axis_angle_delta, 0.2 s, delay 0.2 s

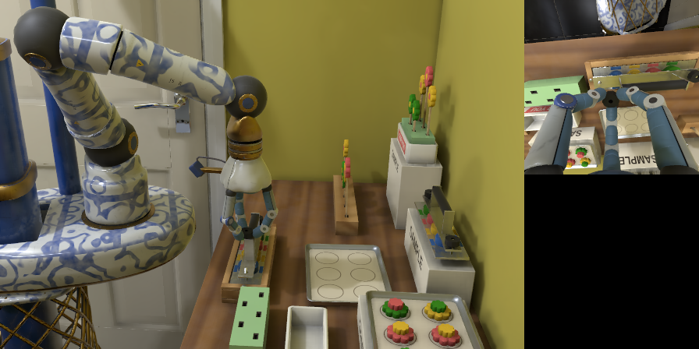R 305 -254 127, -1 2 -100, 78 62 1, 19, tips 0 -18 146, 14 8 146, -16 10 146. Base. Camera 155 -1160 608, 18 91 -38, 98 -20 0

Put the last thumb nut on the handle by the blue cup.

position: -0.4 -2.8 -3.9; rotation: -0.13 -0.05 0.99 5.0; gripper: 0.4; thumb: 0.0 1.0 -0.4; index: -1.3 -0.7 -0.7; middle: 1.3 -0.7 -0.6
base: 0.0 0.0 0.0
